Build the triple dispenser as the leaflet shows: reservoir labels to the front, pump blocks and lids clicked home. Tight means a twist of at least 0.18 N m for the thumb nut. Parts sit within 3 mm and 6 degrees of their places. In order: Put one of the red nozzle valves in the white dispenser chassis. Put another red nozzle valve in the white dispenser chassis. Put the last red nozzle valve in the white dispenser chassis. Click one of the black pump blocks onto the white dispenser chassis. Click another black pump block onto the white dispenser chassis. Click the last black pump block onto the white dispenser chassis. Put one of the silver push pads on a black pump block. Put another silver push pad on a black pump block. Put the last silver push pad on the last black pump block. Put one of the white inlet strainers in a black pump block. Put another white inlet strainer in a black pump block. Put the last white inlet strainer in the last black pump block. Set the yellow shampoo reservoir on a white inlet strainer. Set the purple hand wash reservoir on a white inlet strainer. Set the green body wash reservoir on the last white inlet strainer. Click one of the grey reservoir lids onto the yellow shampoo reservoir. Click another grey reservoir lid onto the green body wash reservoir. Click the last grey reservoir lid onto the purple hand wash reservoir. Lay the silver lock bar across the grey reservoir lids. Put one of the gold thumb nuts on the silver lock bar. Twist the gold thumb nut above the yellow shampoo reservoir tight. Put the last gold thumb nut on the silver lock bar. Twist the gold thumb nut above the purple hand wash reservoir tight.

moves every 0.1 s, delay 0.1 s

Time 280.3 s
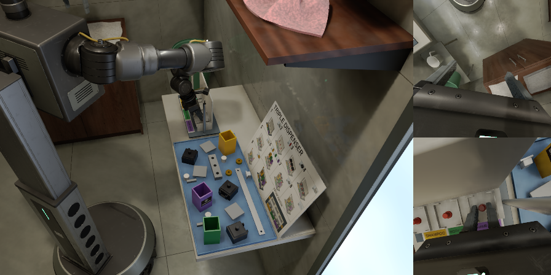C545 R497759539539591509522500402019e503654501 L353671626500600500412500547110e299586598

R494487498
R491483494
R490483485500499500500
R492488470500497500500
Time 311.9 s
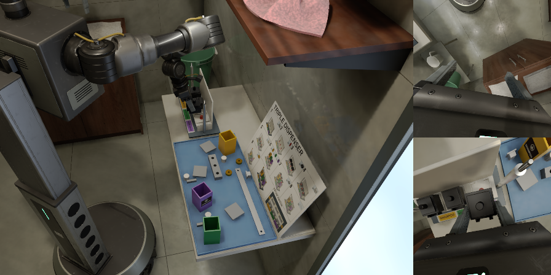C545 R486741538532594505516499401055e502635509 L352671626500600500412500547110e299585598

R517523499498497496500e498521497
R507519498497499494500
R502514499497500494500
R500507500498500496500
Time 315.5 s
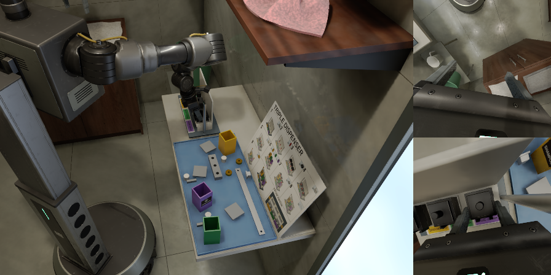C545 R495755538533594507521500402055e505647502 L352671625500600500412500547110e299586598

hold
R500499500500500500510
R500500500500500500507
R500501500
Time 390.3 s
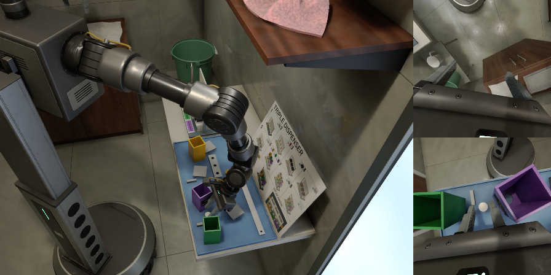C545 R504762413455588487473500596032e513640415 L352671625500600500412500547110e299586598

hold
hold
hold
R499502500499503503500
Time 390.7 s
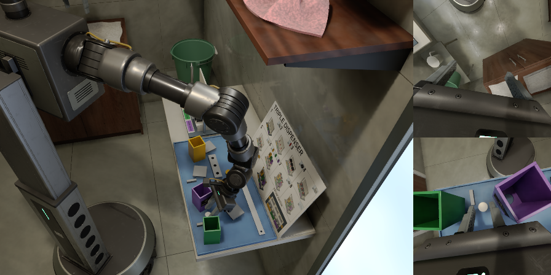C545 R504763413454588487473500596032e513641416 L352671626500600500412500547110e299586598

R499505501498505506500
R500508501498504506500
R500509501
R500507500
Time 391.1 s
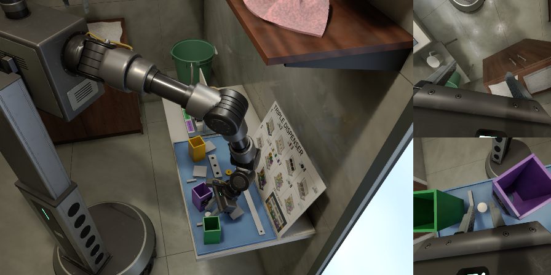C545 R503765413449585488477500597032e514645420 L352671626500600500412500547110e299586598

R499505500500500499479
hold
R500501500
hold
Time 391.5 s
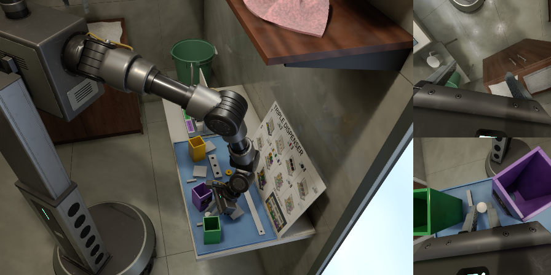C545 R503767413449585488478501597022e514647421 L352671625500600500412500547110e299586598

R500499500
R500493500
R501485500
R507471498
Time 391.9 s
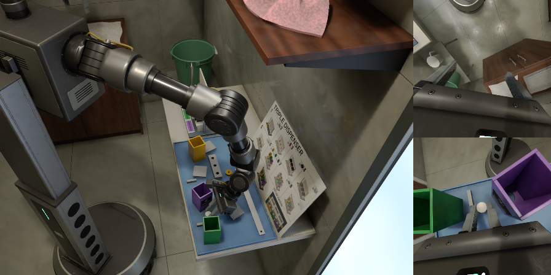C545 R503766413449585488478501597021e514646420 L353671626500600500412500547110e299586598

R513460497
R516452499
R515449506500500501500
R510451519
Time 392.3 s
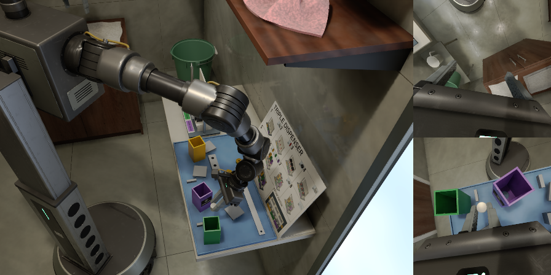C545 R508751413449585488478501597021e512636413 L352671626500600500412500547110e299586598

R503456530
R495465541
R488474548
R482483552500500501500
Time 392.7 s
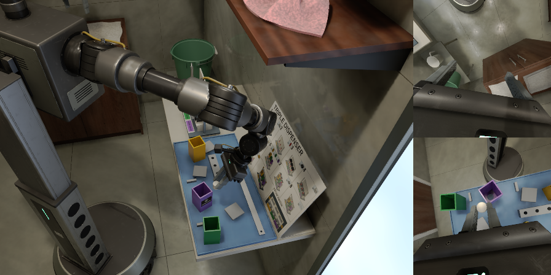C545 R509732426449585488478500597021e510630407 L352671625500600500412500547110e299586598

R480489554
R479493552500498501500
R479495552500494501500
R479497550500484501500e516511543
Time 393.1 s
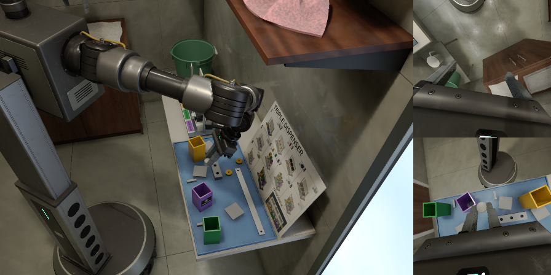C545 R501727448449585486475501597021e513631413 L352671625500600500412500547110e299586598

R481499549501474500500e517512556
R484500544501467500500e515508564
R485501537500465500500e512503570
R487501535500463500500e507494576
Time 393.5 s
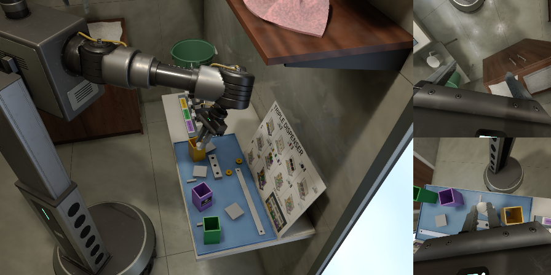C545 R495727465455585472446500584021e519636434 L353671625500600500412500547110e299586598

R487501533500463500500e501487580
R488501533500463500500e495484584
R489501534500464500500e487484581
R490502534500464500500e480488575
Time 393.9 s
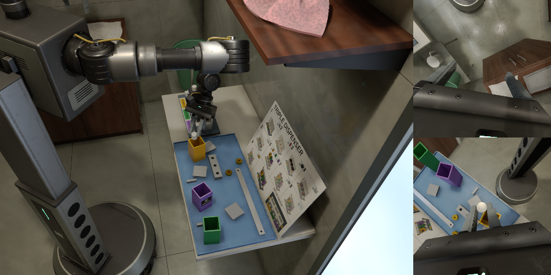C545 R490728479476585453411500545021e520631467 L353671625500600500412500547110e299586598

R490503534500464500500e474491571
R491503534500464500500e471493566
R492503535501463500500e468495559
R493504534501464500500e467498550
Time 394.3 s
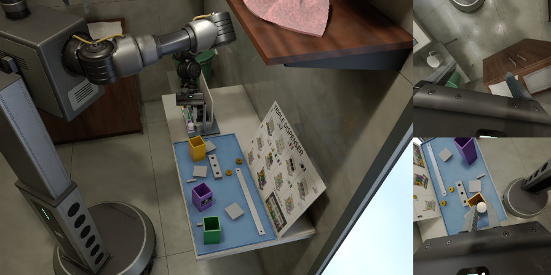C545 R486729496507585447401500487021e510627497 L353671626500600500412500547110e299586598

R495504534500464500500e468502543
R497504536500463500500e469503538
R500504536501464499500e471501532
R503505535501463499500
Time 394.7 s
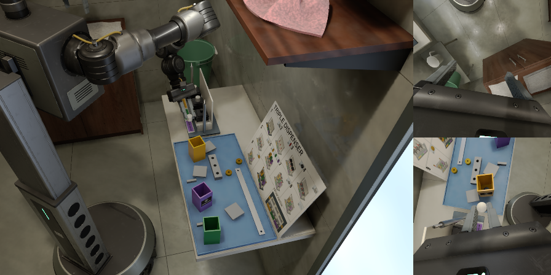C545 R484730508529585455417499445021e497627516 L352671626500600500412500547110e299586598

R505506534500463500500
R508506534500464500500
R512507534501464500500
R517508534501465500500
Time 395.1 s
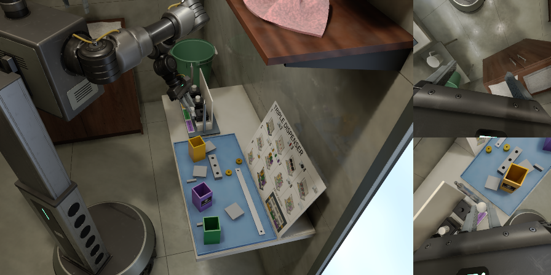C545 R487733525549585479462500408021e488628524 L352671626500600500412500547110e299586598

R521510533501469500500
R522513527501479500500
R518514519501489500500e514513488
R511513509501495500500e511516489
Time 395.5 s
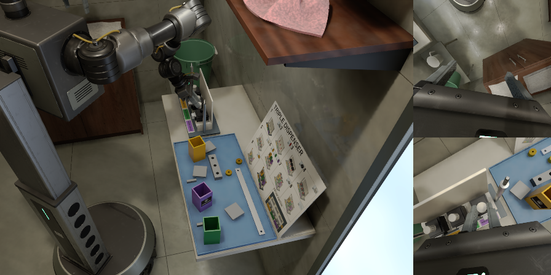C545 R495738537553585499499500400021e490629523 L352671626500600500412500547110e299586598

R504511502e508514492
R500506500e502508497
Re500505499
hold
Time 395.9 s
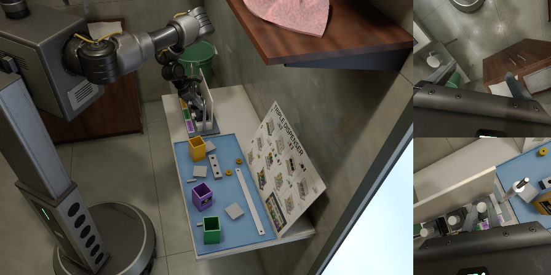C545 R496741539553585501502501400021e492635520 L353671626500600500412500547110e299586598

hold
R501500499
R501503499
R501505500
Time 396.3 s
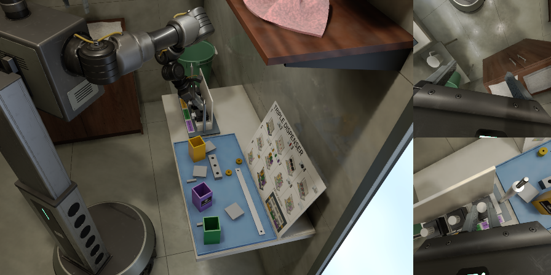C545 R496741539553585501502501400021e493635520 L352671626500600500412500547110e299586598

R501506500
R500506500
R500506499e502508497
R500505500e502510496
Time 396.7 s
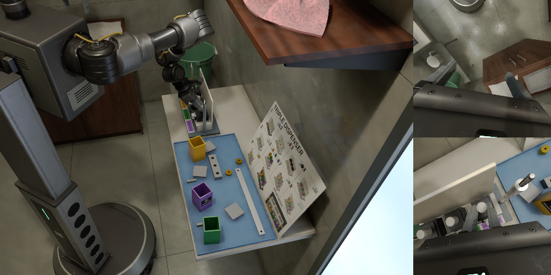C545 R497744539553585501501501400021e492637520 L352671626500600500412500547110e299586598

R500505500e501509497
R500506500e501509497
R500505500
hold
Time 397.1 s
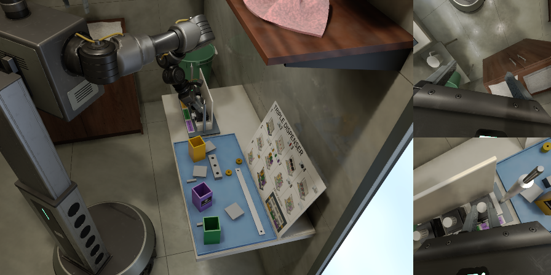C545 R497746539553585501501500400021e493641518 L352671626500600500412500547110e299586598

hold
R500500500
hold
hold
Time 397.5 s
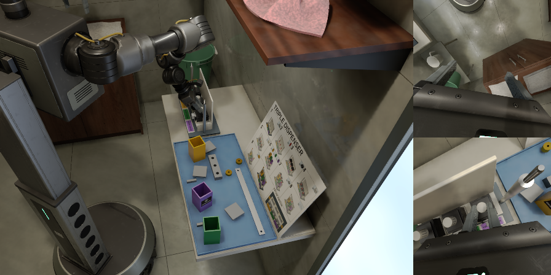C545 R497746539553585501501501400021e493641518 L352671626500600500412500547110e299586598

hold
R500500500500500500510
R500501500500500500508
hold
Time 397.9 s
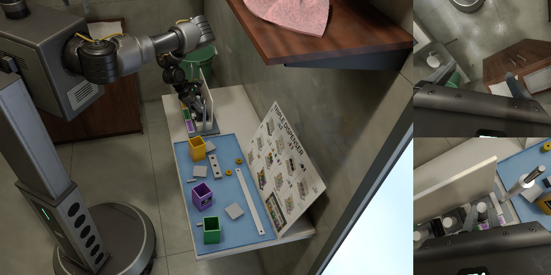C545 R497746539553585501501501400028e493641518 L352671626500600500412500547110e299586598

R500501499
R499499499
R496494499
R492488499
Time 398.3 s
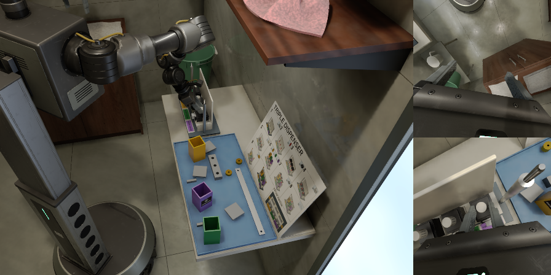C545 R497747538553585501501501400029e493641518 L352671626500600500412500547110e299586598

R488484497500501500500
R484483490499505502500
R480487478500514505500e498488503
R481493466501522507516e503486499
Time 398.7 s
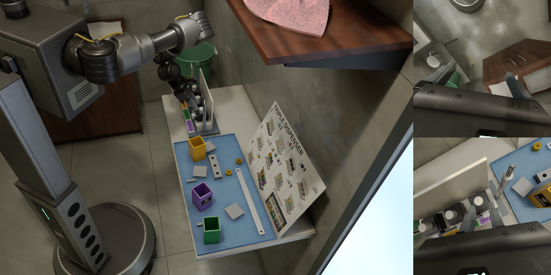C545 R492741537552585500499500400029e493638519 L352671626500600500412500547110e299586598

R487497458501528509500e515491486
R495500453502531511528e529495469
R505501453504533511500
R512501453506533510507
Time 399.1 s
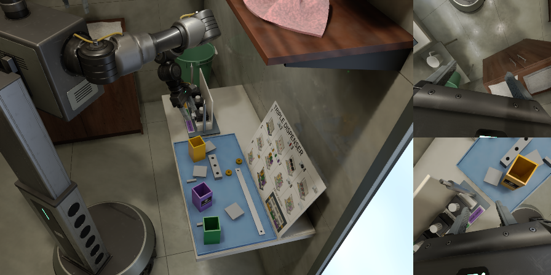C545 R486739519536592484458501409060e498634514 L352671626500600500412500547110e299586598

R515501453507533510500
R513501454507531509500
R508501456507529507500e528506425
R504504461506525505500e519510433
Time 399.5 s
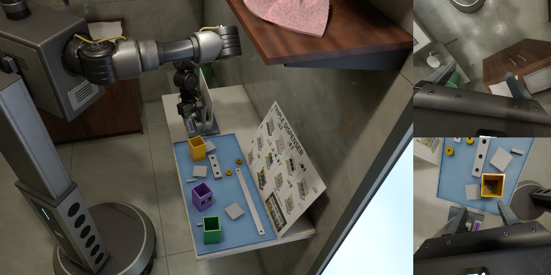C545 R491739502518597481425501434066e515633487 L353671626500600500412500547110e299586598

R502508470504516503500e511514448
R501512480502509502500e505515466
R500512490
R500509497
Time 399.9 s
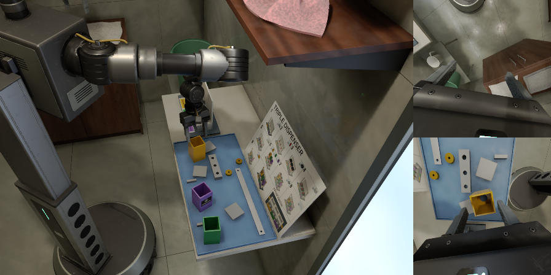C545 R492743488507598484410500456066e520638464 L352671625500600500412500547110e299586598

hold
R500501501
hold
hold
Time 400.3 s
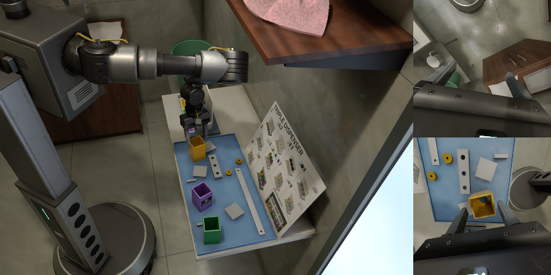C545 R492745488508598484410500456066e520639464 L352671626500600500412500547110e299586598

R499503501
R499506502
R499509501
R499511500
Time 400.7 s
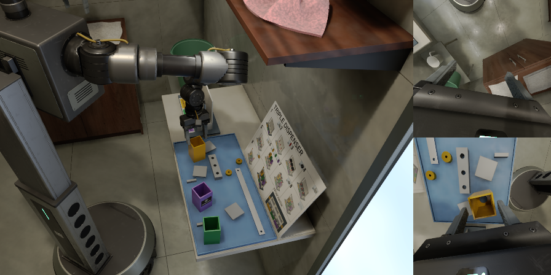C545 R492746488508598484410500456066e520640465 L352671626500600500412500547110e299586598

R500512500
R500512500
R500509499
R500506500
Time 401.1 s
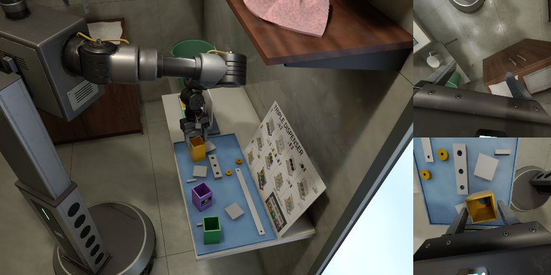C545 R492751488508598484410500456066e519643466 L352671626500600500412500547110e299586598

hold
hold
hold
R500500500501500500478
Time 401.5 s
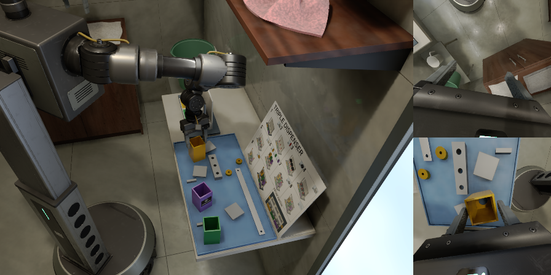C545 R492752488508598484410500456066e519644466 L352671626500600500412500547110e299586598

hold
hold
hold
hold
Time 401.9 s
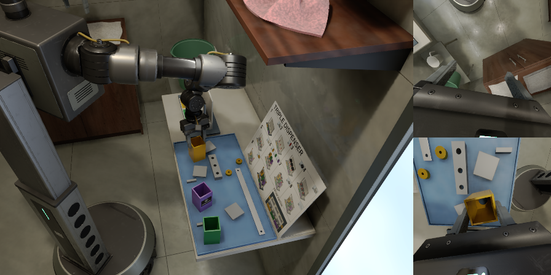C545 R492752488508599485410500456055e519644465 L352671626500600500412500547110e299586598

hold
R500496500
R500489500
R499479506500498500500
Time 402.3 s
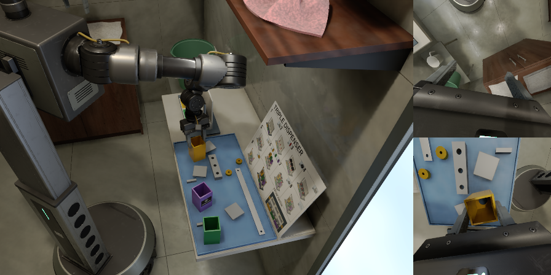C545 R492751489508599485410500456055e519644465 L352671626500600500412500547110e299586598

R497469518500495500500
R494465530499490500500e498477528
R491469537499485499500
R490474541499482499500
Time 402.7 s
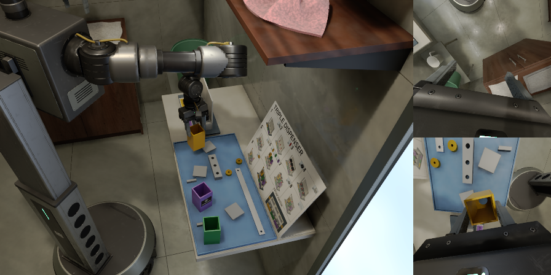C545 R491739497509599486415500447055e519637470 L353670625500600500412500547110e299586598

R488478542500480500500
R488482542500480500500
R487484542500480500500e485487539
R486486542500480500500e482481541
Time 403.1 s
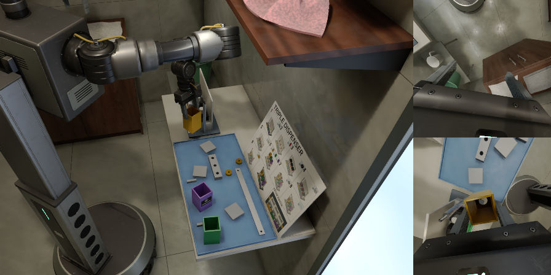C545 R486731512513598488431500427055e515631486 L352671626500600500412500547110e299586598

R486488544501480500500e479480540
R487489544501480500500
R488490544500480500500
R489490544500480500500
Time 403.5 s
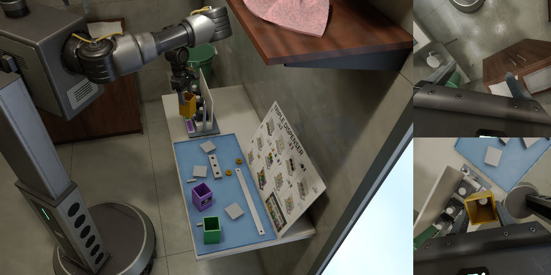C545 R480726533516598493458500409055e507624502 L352671626500600500412500547110e299585598

R491491545501480500500
R494492545501480500500
R496492546501480500500
R500493547501480500500
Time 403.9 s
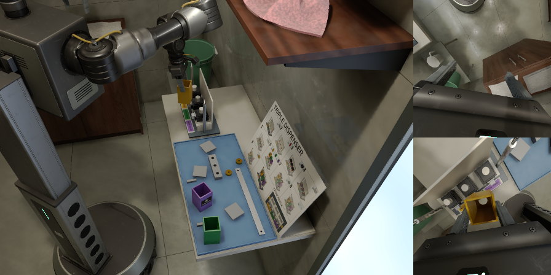C545 R478723549517598497482500402055e499622513 L352671626500600500412500547110e299585598

R506494546500480500500
R513496543500482499500
R519498543501484499500
R521503537501488500500
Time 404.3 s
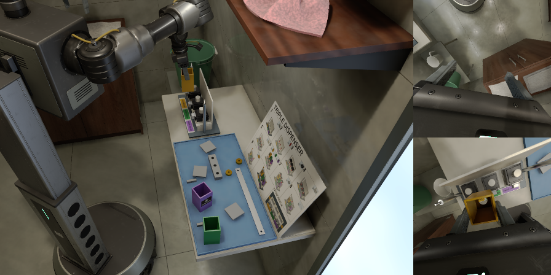C545 R481720570517598502513500401055e492621521 L352671626500600500412500547110e299585598

R519508525501493500500
R513512514
R505512506
R501509500
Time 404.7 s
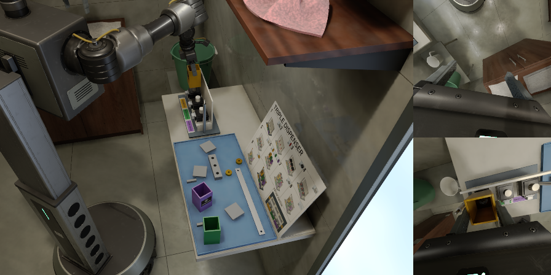C545 R487724580517599504522500402055e487624525 L353671626500600500412500547110e299585598

hold
R500501499
hold
hold
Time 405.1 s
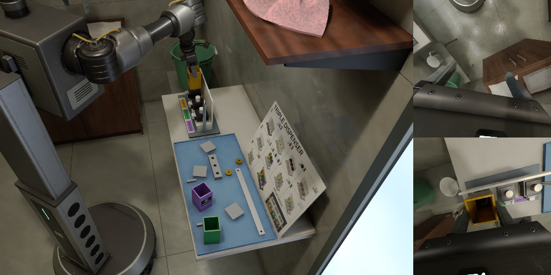C545 R487726580517598504522501402055e487626525 L352671626500600500412500547110e299585598

R500503500
R499507500
R499511499
R500512499
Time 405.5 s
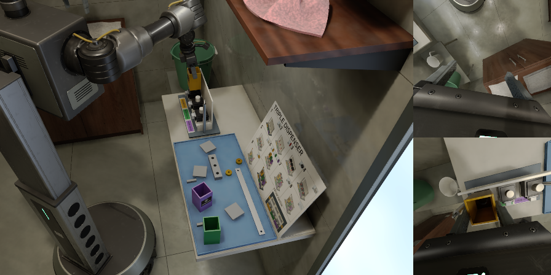C545 R487727580517598504522501402055e487627526 L352671626500600500412500547110e299585598

R501511500
R500509500
R499508500
R499506500
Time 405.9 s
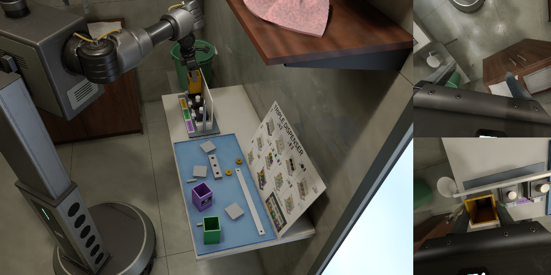C545 R487732580517598504522501402055e486631526 L352671626500600500412500547110e299585598

R500503500
R500501500
hold
hold
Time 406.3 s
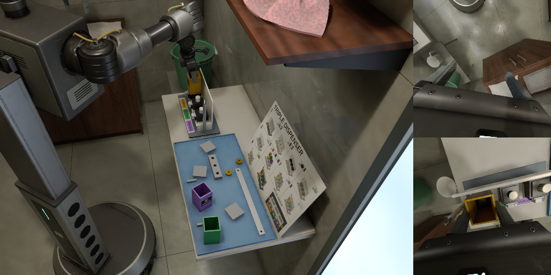C545 R487733580517598504522501402055e485632526 L352671626500600500412500547110e299585598

R500501500500500500510
R500501500500500500507
hold
hold
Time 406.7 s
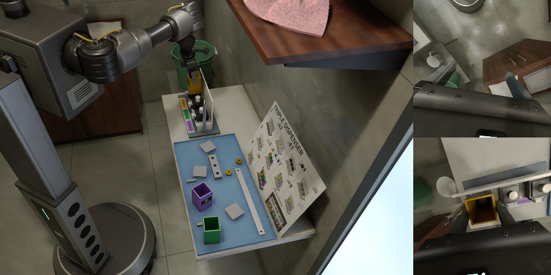C545 R487734580517598504522501402064e485632526 L352671626500600500412500547110e299585598

R500496500
R498489499
R497482498
R495477497
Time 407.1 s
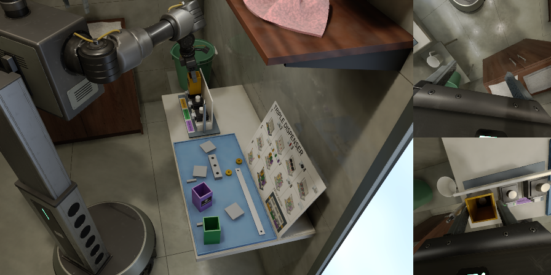C545 R487732580517598504522500402062e486631526 L352671626500600500412500547110e299585598

R493479488499498500500
R491486474499497500500e517481485
R491494459499493501500
R494500449499489501500
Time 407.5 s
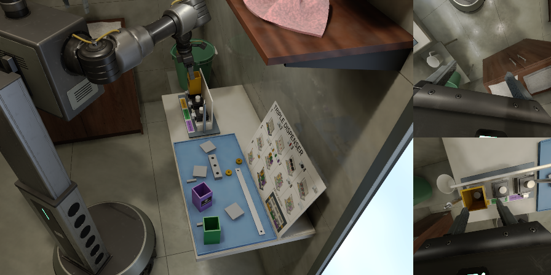C545 R484724573517598505525500403062e490624523 L352671626500600500412500547110e299586598

R497503446500485502500
R499505447499482502500
R501505452499481502500
R502506454498480502500
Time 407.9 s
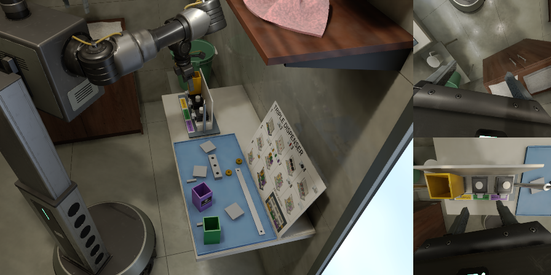C545 R482725551514599508546500411062e502621509 L353670625500600500412500547110e299586598

R503506454498480502500e525509460
R505506453499480502500
R506506453499480501500
R506507452498480501500e518510455
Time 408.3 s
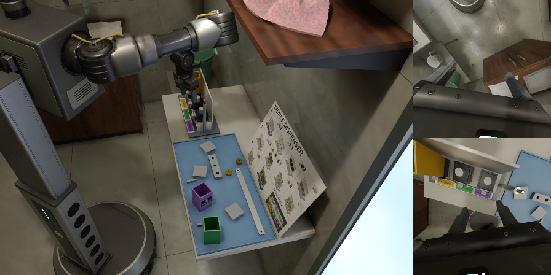C545 R484727532509599509570501428062e512624492 L352671626500600500412500547110e299585598

R506506454498481501500e517514452
R506506454498481501500
R506506454498481501500
R506506454498480501500e509510447
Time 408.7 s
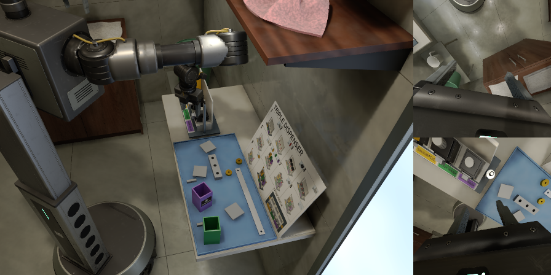C545 R486729515506599509585500448062e519628473 L353671626500600500412500547110e299586598

R507506454498480501500e506512443
R508506453498480501500e502509443
R507506453498481501500e499505445
R507506454498481500500e497501448
